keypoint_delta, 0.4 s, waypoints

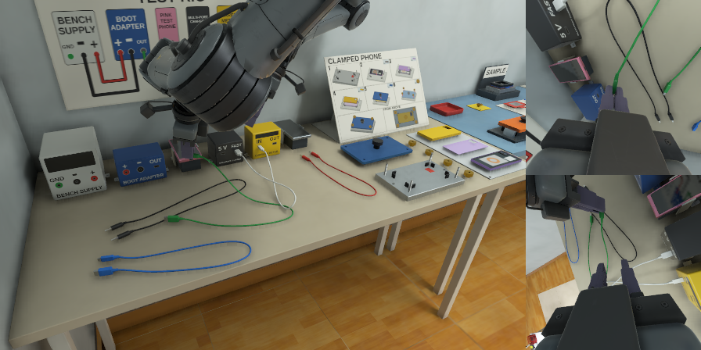R -35 351 848, -43 83 -35, -21 29 93, 29. L -183 408 779, -16 93 34, -8 33 -94, 6. Base. Camera 543, 1 52 85, 100 -1 0

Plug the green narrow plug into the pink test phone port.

R444517549503455451510484437 L525496503507455590508446571 B500500500
